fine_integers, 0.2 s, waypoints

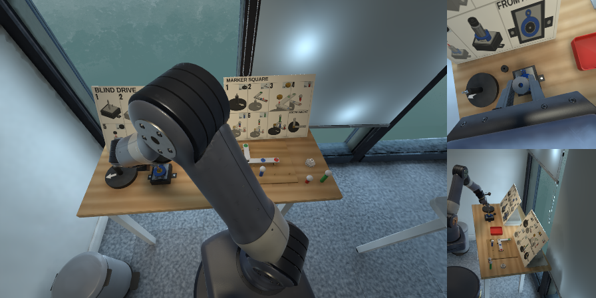R 471 299 132, 49 -7 -87, -18 -98 -1, 31. Head -14 52. Camera 13 136 719, 60 -15 -79, -24 -97 0
47053,29917,13216,29950,-2723,7931,3129,-2454,9083

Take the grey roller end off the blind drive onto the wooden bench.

45987,32003,12416,30053,-2249,7935,2531,-2450,9083
